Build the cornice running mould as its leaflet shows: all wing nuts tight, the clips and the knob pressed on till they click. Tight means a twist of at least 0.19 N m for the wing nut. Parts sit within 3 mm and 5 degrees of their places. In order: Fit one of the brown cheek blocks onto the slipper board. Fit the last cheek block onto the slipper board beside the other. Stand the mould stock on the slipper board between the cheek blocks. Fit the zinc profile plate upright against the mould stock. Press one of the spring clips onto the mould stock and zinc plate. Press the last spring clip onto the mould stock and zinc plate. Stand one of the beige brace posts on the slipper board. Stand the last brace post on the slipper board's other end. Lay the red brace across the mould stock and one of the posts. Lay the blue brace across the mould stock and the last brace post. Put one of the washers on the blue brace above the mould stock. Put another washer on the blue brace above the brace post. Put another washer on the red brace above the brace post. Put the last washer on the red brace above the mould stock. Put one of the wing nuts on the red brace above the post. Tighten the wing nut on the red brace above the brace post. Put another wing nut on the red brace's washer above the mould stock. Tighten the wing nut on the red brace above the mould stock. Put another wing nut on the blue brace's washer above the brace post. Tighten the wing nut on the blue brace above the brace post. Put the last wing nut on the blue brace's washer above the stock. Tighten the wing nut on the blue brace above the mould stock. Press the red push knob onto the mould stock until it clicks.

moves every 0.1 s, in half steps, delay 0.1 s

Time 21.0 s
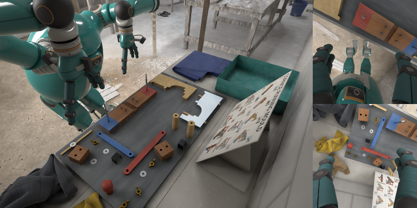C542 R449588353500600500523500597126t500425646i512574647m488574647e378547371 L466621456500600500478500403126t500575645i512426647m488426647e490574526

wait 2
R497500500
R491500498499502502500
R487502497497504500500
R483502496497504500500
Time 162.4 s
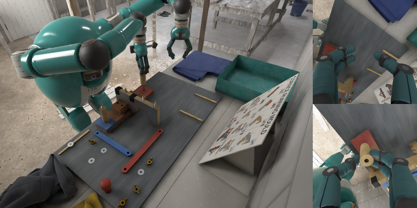C542 R479634456502600496541496409016t500484645i512518646m488517646e450577389 L526622475500600500599500489037t500528645i512473646m488473647e511570548

R500540500
R500534500
R500522500
R500512500
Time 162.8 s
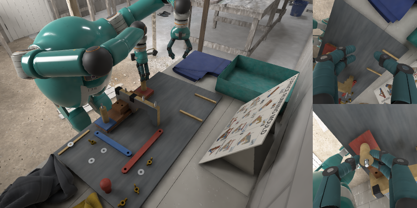C542 R479642456502600496541496409016t500484645i512518646m488517646e451581389 L526622475500600500599500489037t500528645i512473646m488473647e511570548

hold
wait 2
Rt500507497i500494498m500494498
R500502500t500501500i500499500m500499500
Rt500499500i500502500m500502500
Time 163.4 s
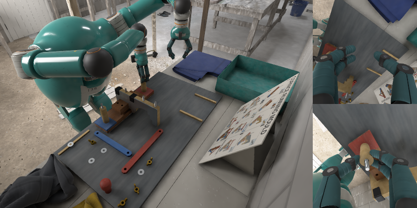C542 R479643456502600496541496409017t500483645i512518646m488517646e451581389 L526622475500600500599500489037t500528645i512473646m488473647e511570548

Rt500498500i500503500m500503500
Rt500496500i500504500m500504500
Rt500491500i500508500m500508500
Rt500491500
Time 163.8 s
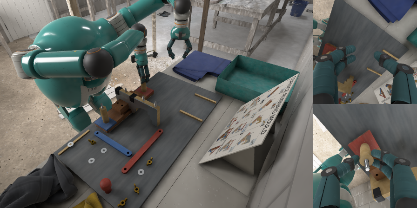C542 R479643456502600496541496409026t500479645i512523646m488522646e451581389 L526622475500600500599500489037t500528645i512473646m488473647e511570548

Ri500504500m500505500
hold
hold
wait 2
R500480500
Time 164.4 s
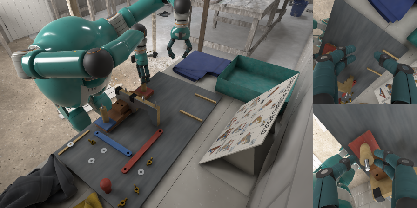C542 R479643456502600496541496409038t500472645i512527646m488527646e451581389 L526622475500600500599500489037t500528645i512473646m488473647e511570548

R500458497
R503440484500498500500
R506432468500494500500
R509438442502490501500
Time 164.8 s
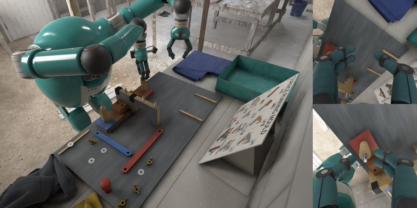C542 R479633454502600496542496409038t500472645i512527646m488527646e449576386 L526622475500600500599500489037t500528645i512473646m488473647e511569548

R512452421502484501500e467480443
R513472407500482503500
R514490402500482503500
R516498401502482501500
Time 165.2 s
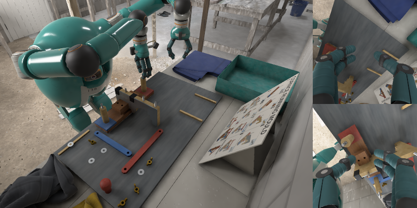C542 R481624436501600497552497415038t500472645i512527646m488527646e441574373 L526622475500600500599500489037t500528645i512473646m488473647e511570548

R516502401500482500500
R516502401500482500500
R514504402500480503500
R513516404500480503500
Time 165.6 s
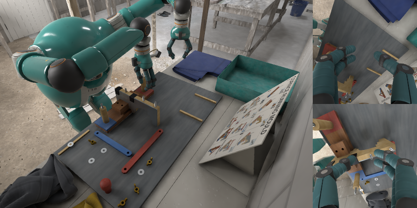C542 R485624414501600499564498423038t500472645i512527646m488527646e433578360 L526622475500600500599500489037t500528645i512473646m488473647e511570548

R515532408500482500500
R514550415500484500500
R512562424500486500500
R511570428500488500500
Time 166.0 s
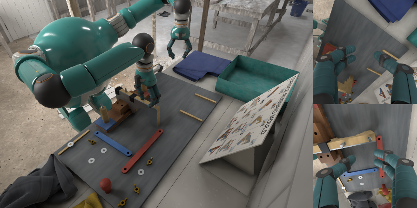C542 R488633395500600499573499432038t500472645i512527646m488527646e426586353 L526622475500600500599500489037t500528645i512473646m488473647e511570548

R510570430500488500500
R509568434500488500500e479526482
R508562444500488500500e485526487
R505552463500492500500e489524491
